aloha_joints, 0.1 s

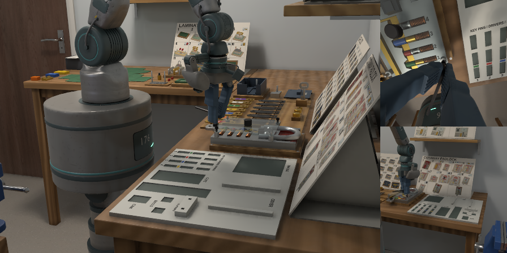R joints 13 21 129 1 32 -163, 417 -83 90, -3 2 -100, -51 -86 0, 4. Torso joints 213. Base. Camera 748 -1232 423, -32 90 -29, 95 32 -3
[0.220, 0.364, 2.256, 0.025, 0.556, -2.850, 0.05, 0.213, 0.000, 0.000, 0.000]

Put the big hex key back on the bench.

[0.198, 0.360, 2.223, 0.030, 0.592, -2.769, 0.00, 0.213, 0.000, 0.000, 0.000]
